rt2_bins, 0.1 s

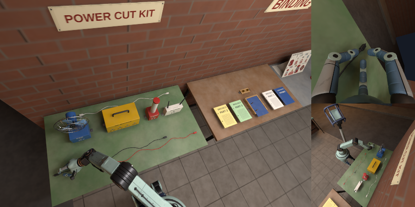R 494 492 43, 6 84 -53, 91 18 39, 26, tips 0 -21 147, 18 10 146, -18 11 147. Base. Camera 232 159 1256, 35 -35 -87, -45 -88 17

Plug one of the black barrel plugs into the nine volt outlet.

0 130 136 125 129 128 127 208 128 128 128 128 128 128 128 128 128 128 128 128
